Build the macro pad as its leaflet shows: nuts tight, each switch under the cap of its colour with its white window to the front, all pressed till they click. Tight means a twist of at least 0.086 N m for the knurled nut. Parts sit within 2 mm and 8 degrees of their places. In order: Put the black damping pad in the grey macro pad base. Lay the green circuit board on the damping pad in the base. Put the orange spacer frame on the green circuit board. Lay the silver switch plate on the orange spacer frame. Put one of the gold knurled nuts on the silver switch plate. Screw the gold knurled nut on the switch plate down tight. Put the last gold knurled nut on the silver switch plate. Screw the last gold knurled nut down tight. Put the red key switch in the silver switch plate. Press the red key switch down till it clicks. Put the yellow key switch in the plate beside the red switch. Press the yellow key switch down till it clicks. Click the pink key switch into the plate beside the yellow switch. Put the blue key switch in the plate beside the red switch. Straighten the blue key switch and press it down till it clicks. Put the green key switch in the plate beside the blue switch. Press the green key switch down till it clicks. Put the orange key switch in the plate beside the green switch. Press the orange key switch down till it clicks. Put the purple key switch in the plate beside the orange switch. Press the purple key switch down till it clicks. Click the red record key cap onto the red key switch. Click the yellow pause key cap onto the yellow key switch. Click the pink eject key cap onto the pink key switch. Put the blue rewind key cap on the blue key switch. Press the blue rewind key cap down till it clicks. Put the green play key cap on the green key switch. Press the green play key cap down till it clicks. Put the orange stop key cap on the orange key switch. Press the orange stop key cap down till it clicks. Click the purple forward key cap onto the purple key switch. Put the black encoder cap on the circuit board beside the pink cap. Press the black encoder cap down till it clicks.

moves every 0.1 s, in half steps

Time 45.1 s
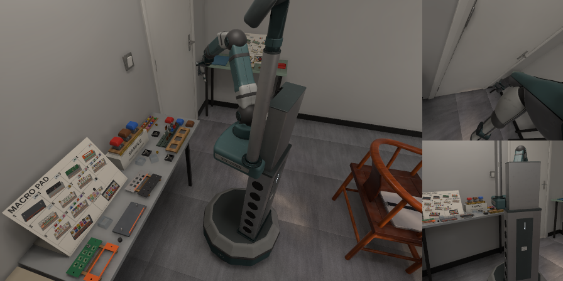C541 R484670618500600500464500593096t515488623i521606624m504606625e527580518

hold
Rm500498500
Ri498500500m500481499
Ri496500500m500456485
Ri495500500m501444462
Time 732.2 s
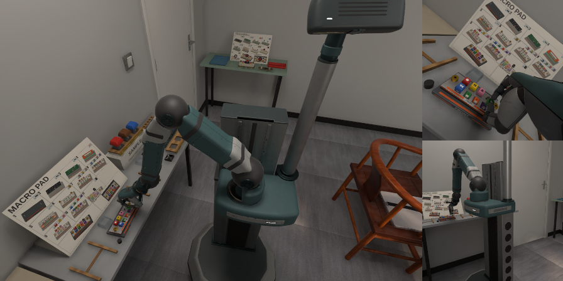C541 R407725396492599491404495527004t518534606i518561609m506545563e471592391

R529512590508512496500
R525522579507510498500
R516536550504506498500
R508544522
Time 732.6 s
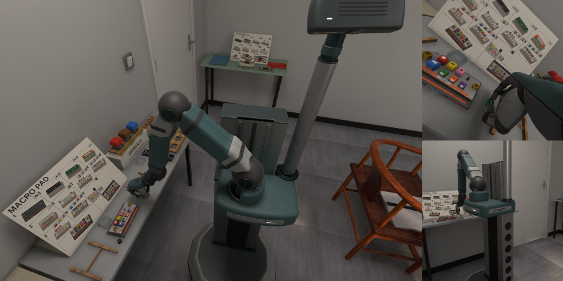C541 R412729411493600496406495533005t518533606i519560608m506545563e470594399

R502540507
R500530503
R500520503
R500516500
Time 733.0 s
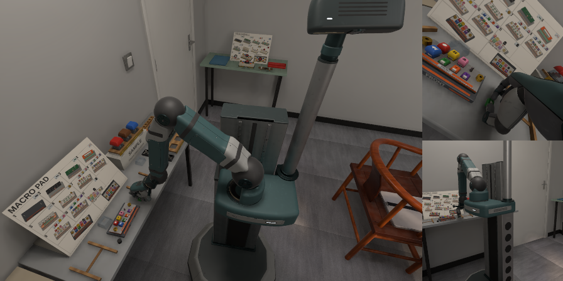C541 R412736411493600497406495533005t518533606i519560608m506545563e466600401

hold
hold
hold
Rt500505498i501494497
Rt500502499i500498499
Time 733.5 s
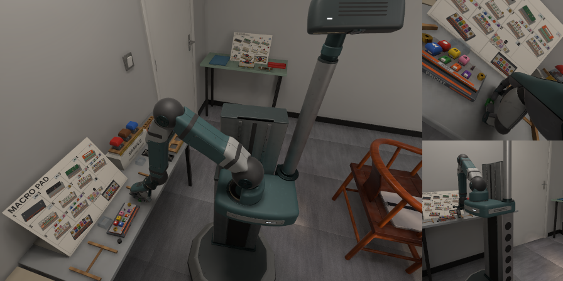C541 R412737411493600497406495533005t518533606i519560608m506545563e465601401

Rt500499500i500501500
Rt500496501i500503500
Ri500503500
Rt500499500i500503500m500499504
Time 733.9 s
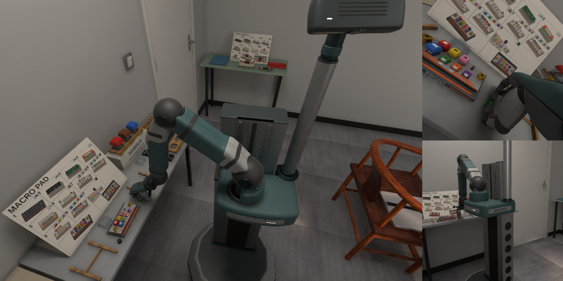C541 R412737411493600497406495533009t518530607i519562608m506545563e465601401

Ri499501499m500498507
R500502500m500498507
Ri499500500m500500506
R500502500m500500505
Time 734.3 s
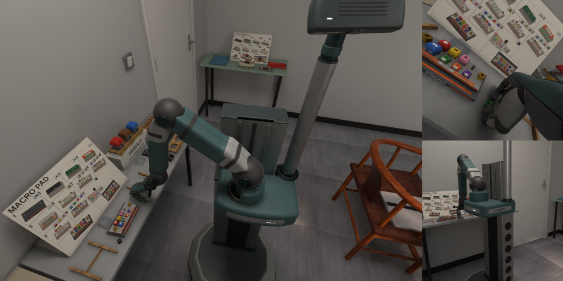C541 R412737411493600497406495533007t518531606i518563608m506543570e465601401

Rm500500502
Rm500500502
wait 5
Rt500505500i501495500
hold
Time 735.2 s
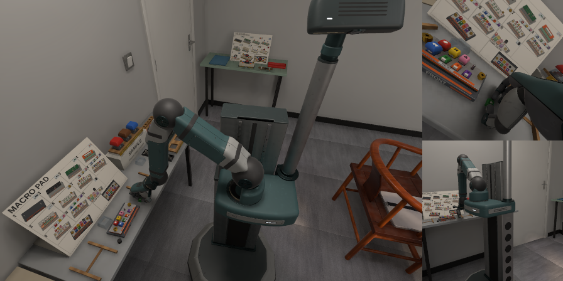C541 R412737411493600497406495533008t518531606i518564608m506543574e465601401

Ri501494500
Rt500499500i500499499
R500502500t500501498i501496497m500500499
Rt500504497i501494496m500500497
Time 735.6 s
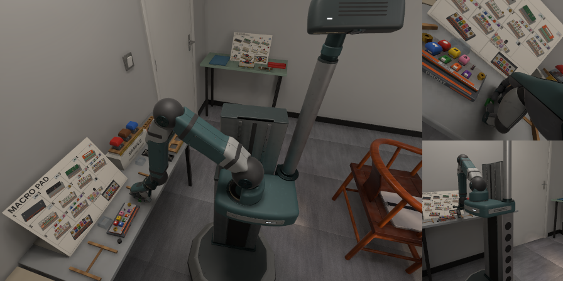C541 R412737411493600497406495533004t518533607i518560609m506543574e465601401

Rt500506496i501493496
Rt500506497m500500497
R502494501t500507497i501493497m500500497
R502482501m500500497
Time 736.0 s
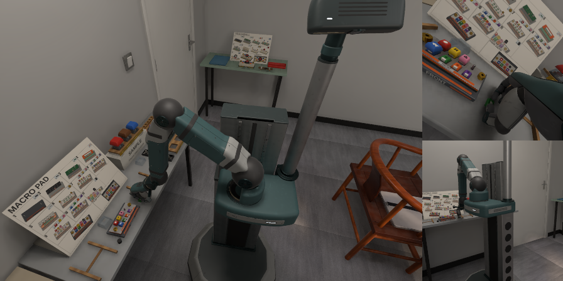C541 R412737411493600497406495533004t518533606i518560608m507544570e465601401

R500466500m500500497
R500452500
R500450500m500500497
R500456500
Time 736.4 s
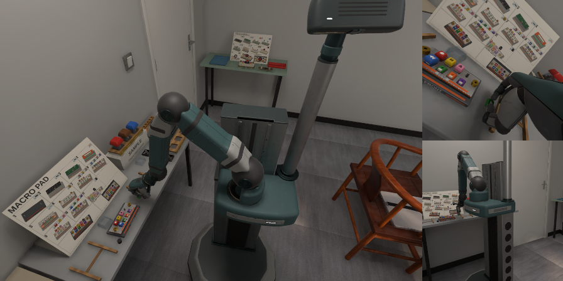C541 R412728411493600497406495533004t518533607i518560608m507544567e470594400

R500472500
R500488500m500501498
hold
hold
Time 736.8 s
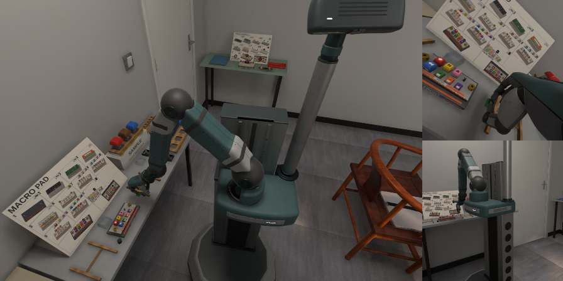C541 R412725411493600497406495533004t518533607i518560608m507545564e473591399

hold
hold
R494498485500496500500
R489498470500492500500
R481498451500488500500
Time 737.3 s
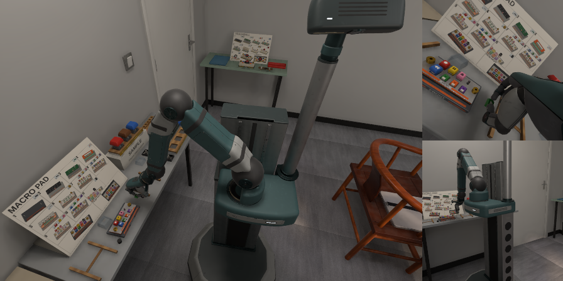C541 R410725407493600497405495530004t518533607i518560608m507545564e473591397

R478498440500484500500
R476498435500484500500
R478498440500486500500
R483498449500488500500
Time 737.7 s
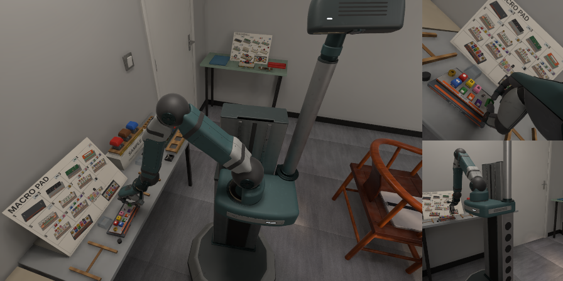C541 R406724395494600496402495520004t518533607i518560608m507545564e471592391

R488498461500490500500
R492500478
hold
hold
hold
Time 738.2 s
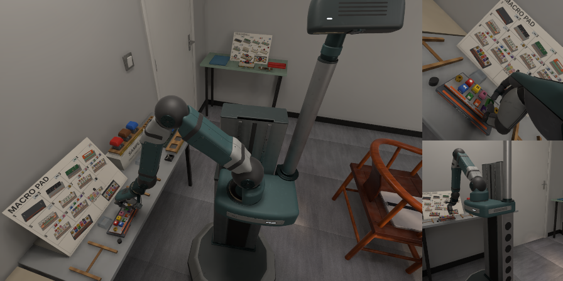C541 R404724392494600496402495517004t518533607i518560608m507545564e470592389

hold
B505500499
B517500495
R500500497 B530500491
